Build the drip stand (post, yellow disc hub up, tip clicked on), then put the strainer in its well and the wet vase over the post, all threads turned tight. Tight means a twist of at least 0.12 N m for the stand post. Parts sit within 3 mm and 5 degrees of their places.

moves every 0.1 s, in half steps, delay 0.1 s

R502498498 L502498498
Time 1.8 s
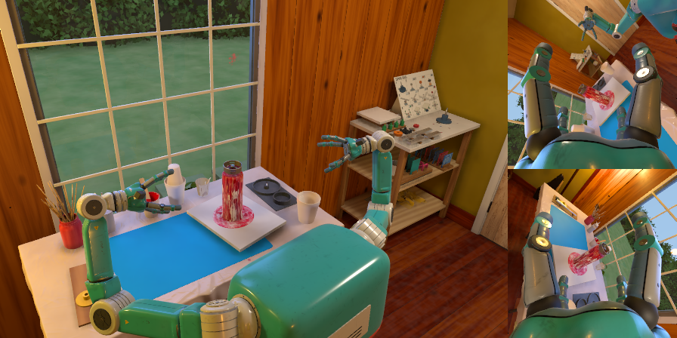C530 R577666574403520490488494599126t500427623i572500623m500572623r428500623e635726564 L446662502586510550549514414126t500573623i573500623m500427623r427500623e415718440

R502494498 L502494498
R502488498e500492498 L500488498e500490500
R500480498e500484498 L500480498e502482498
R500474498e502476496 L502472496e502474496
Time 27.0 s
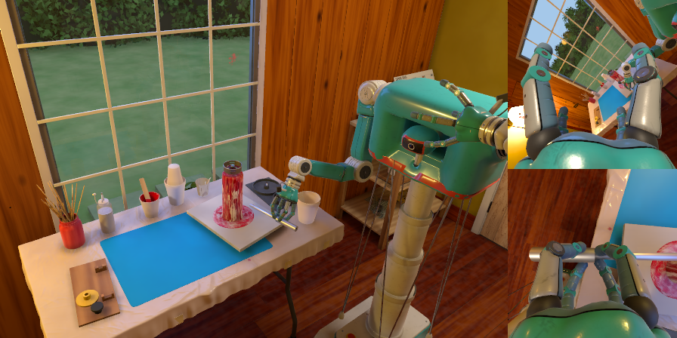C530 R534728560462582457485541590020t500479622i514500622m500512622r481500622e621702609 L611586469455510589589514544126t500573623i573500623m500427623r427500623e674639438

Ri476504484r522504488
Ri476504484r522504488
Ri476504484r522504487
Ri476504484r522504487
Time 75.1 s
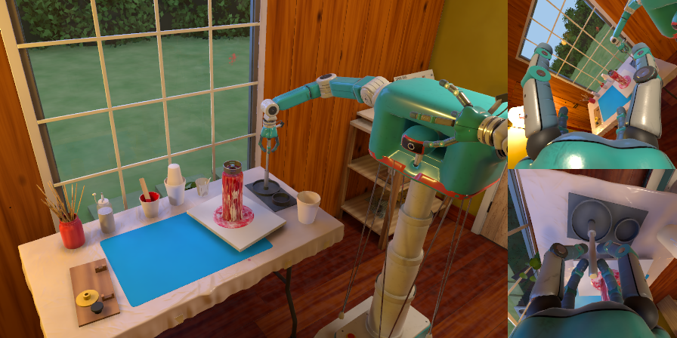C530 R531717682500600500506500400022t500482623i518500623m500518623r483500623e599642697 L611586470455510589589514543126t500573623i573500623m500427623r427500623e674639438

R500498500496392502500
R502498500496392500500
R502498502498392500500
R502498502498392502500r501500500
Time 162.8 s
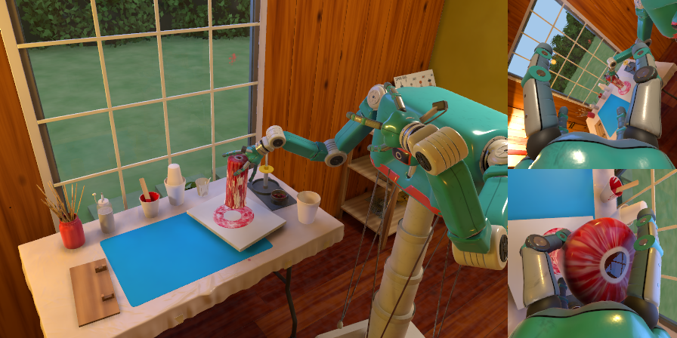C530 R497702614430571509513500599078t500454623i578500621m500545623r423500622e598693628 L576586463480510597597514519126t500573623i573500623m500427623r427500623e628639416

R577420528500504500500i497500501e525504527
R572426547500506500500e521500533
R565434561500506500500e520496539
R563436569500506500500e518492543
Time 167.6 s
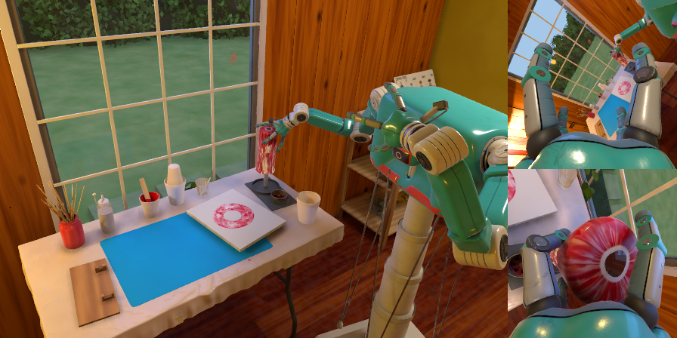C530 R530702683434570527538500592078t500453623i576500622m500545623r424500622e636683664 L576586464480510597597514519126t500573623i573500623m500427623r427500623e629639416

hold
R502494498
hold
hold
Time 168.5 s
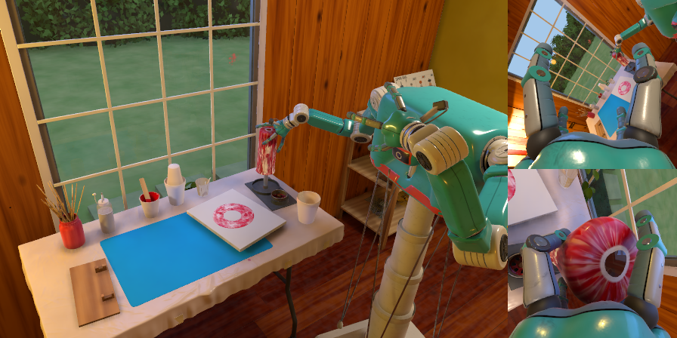C530 R531703683435571527538500592078t500453623i576500622m500545623r424500622e636683664 L576586464480510597597514519126t500573623i573500623m500427623r427500623e629639416

hold
R502506502
R502520502
R500530502
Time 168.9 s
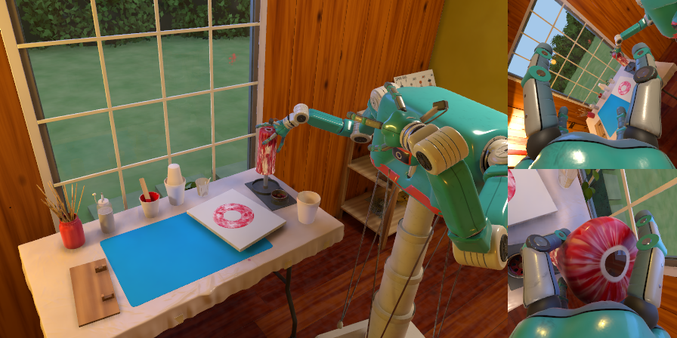C530 R530704683435571527538500592078t500453623i576500622m500545623r424500622e636683664 L576586464480510597597514519126t500573623i573500623m500427623r427500623e629639416

R500534502
R502536502
R502534500
R502524500
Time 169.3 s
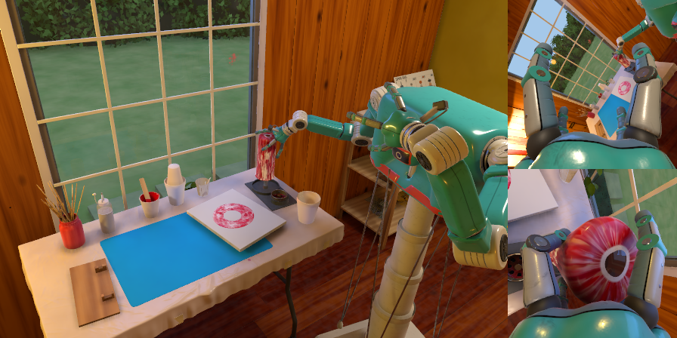C530 R530713684435571527538500592078t500453623i576500622m500545623r424500622e637686661 L576586464480510597597514519126t500573623i573500623m500427623r427500623e629639416

R504516500
R502508498
R502504498
hold
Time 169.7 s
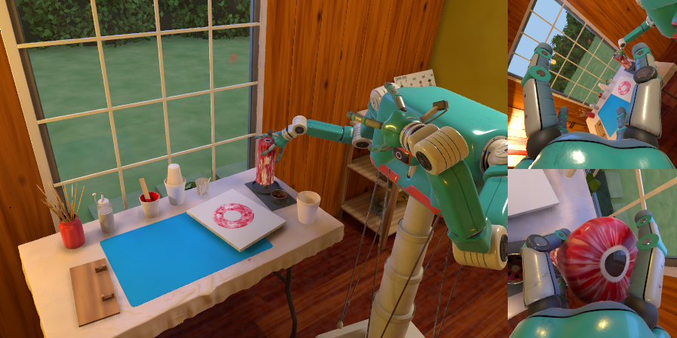C530 R530718684435571527538500592078t500453623i576500622m500545623r424500622e637687659 L576586464480510597597514519126t500573623i573500623m500427623r427500623e629639416

hold
R502496500
hold
hold
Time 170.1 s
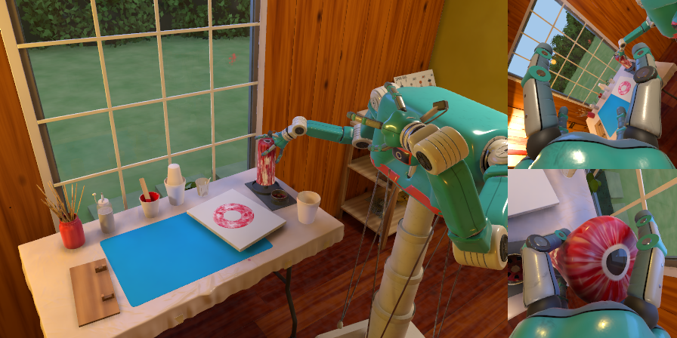C530 R530718684435571527538500593078t500453623i576500622m500545623r424500622e637688659 L576586464480510597597514519126t500573623i573500623m500427623r427500623e629639416

R502492500
R502488500
R504486500
R506486500
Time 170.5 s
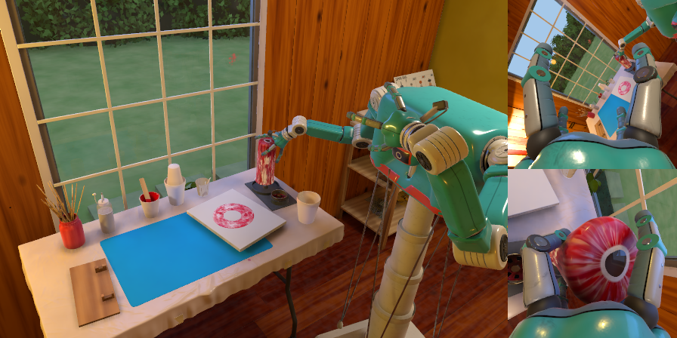C530 R530718684435571527538500593078t500453623i576500622m500545623r424500622e637688659 L576586464480510597597514519126t500573623i573500623m500427623r427500623e629639416

R506494500e504496506
R504502500e502498504
R502504500e502500500
R502502500
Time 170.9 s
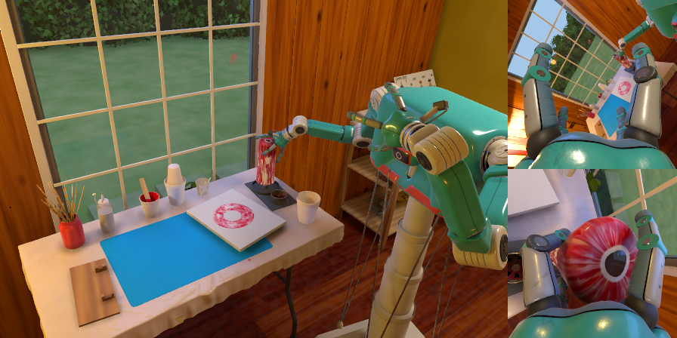C530 R531718684435571527538500592078t500453623i576500622m500545623r424500622e638687660 L576586464480510597597514519126t500573623i573500623m500427623r427500623e628639416

hold
hold
hold
R502500498t500524494m500466491
Rt500508499m500488499
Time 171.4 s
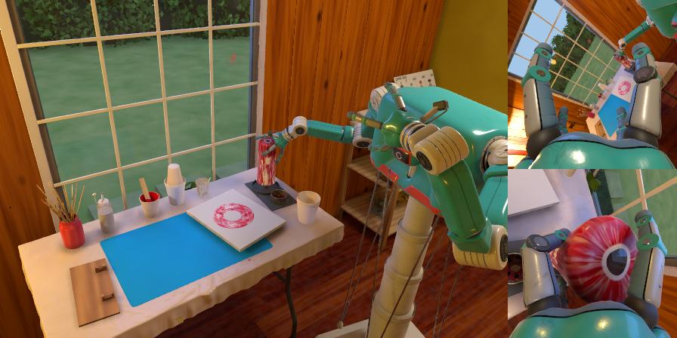C530 R530718684434570527538500593078t500453623i576500622m500545623r424500622e638687660 L576586464480510597597514519126t500573623i573500623m500427623r427500623e628639416

Rt500499500m500501500
Rt500498500m500502500
Rt500497501m500503500
Rt500496501m500503500
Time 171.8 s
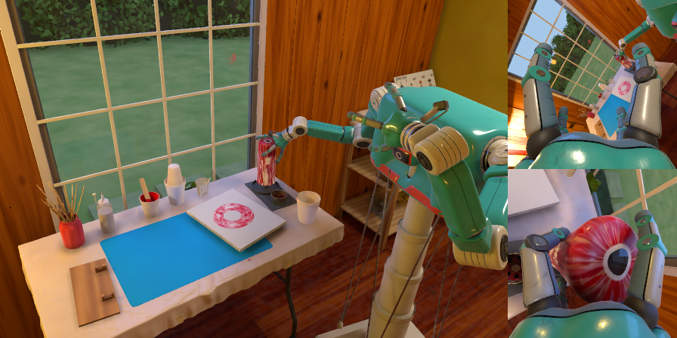C530 R531719684434570527538500592083t500451623i576500622m500548623r424500622e638687659 L576586464480510597597514519126t500573623i573500623m500427623r427500623e629639416

Rt500486501i510500495m500515500r490500495
Rt500489500i512500494m500513500r488500493
Rt500493499i514500492r489500493
Rt500498499i511500492r489500492
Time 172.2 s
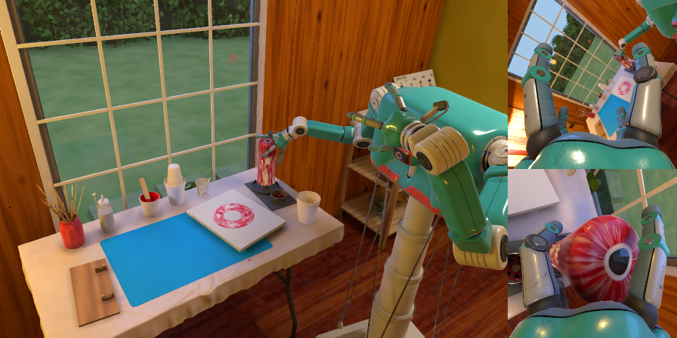C530 R531719684435571527538500593107t500439624i584500617m500560623r414500617e638687659 L576586463480510597597514519126t500573623i573500623m500427623r427500623e629639416

Ri509500493r489500492
hold
R504496500i504500496
R518488495i502500498
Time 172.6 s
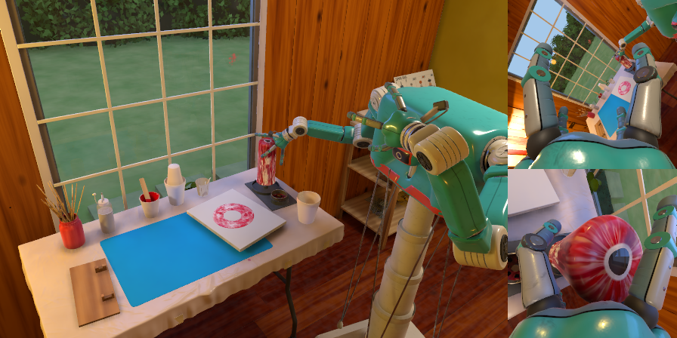C530 R531719684435571527538500593109t500439624i594500610m500562623r406500610e638687659 L576586463480510597597514519126t500573623i573500623m500427623r427500623e628639416

R535478486
R547470480
R555466478
R561460477
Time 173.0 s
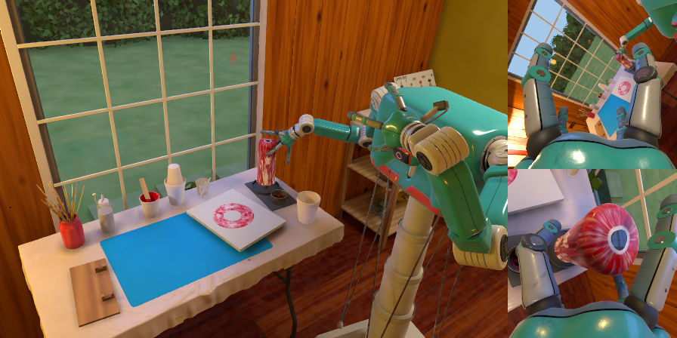C530 R539714681434570527538500593109t500439623i596500609m500562623r404500609e644687659 L576586463480510597597514519126t500573623i573500623m500427623r427500623e628639416

R567458473
R573456469e568484495
R576458467e570480493
R565466473
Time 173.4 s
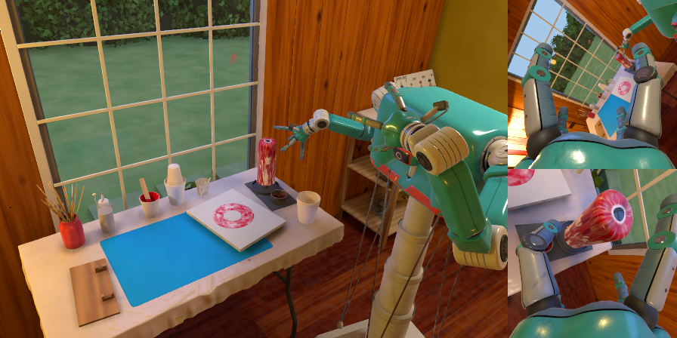C530 R554705674434570527538500593109t500439623i596500609m500562623r404500609e658685658 L576586464480510597597514519126t500573623i573500623m500427623r427500623e628639416

R551476480
R527486489
hold
R500498500
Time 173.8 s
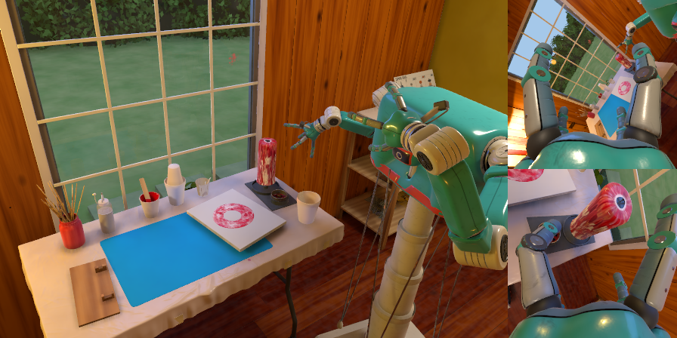C530 R563701670434570527538500593109t500439623i596500609m500562623r404500609e669682656 L576586463480510597597514519126t500573623i573500623m500427623r427500623e628639416

hold
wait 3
R500500502
hold
hold
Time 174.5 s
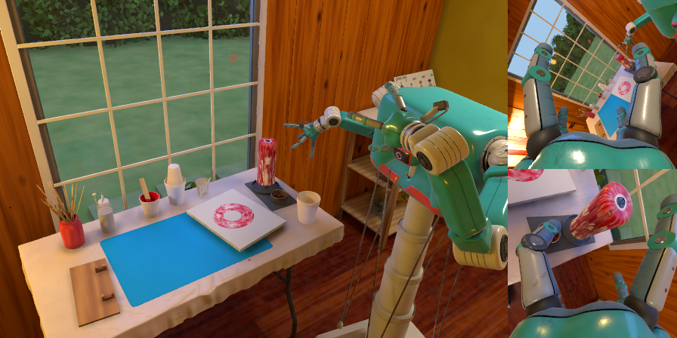C530 R563701671435571527538500593109t500439623i596500609m500562623r404500609e669682656 L576586464480510597597514519126t500573623i573500623m500427623r427500623e628639416

R500498500
hold
hold
hold
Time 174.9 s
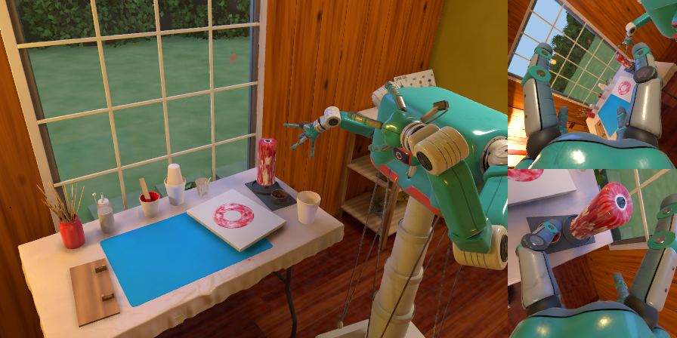C530 R563701671434571527538500593109t500439623i596500609m500562623r404500609e669682656 L576586464480510597597514519126t500573623i573500623m500427623r427500623e628639416

hold
hold
hold
hold
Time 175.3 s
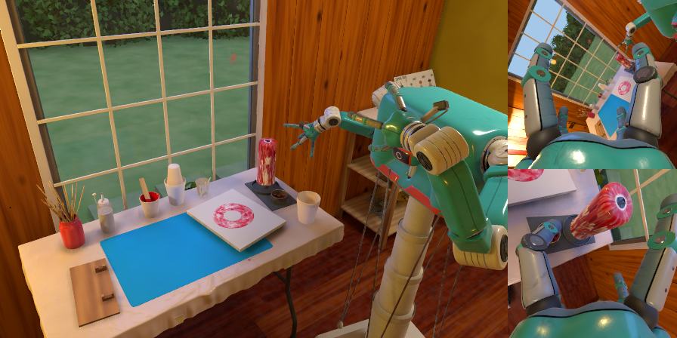C530 R563701671434571527538500593109t500439623i596500609m500562623r404500609e669682656 L576586464480510597597514519126t500573623i573500623m500427623r427500623e628639416

done
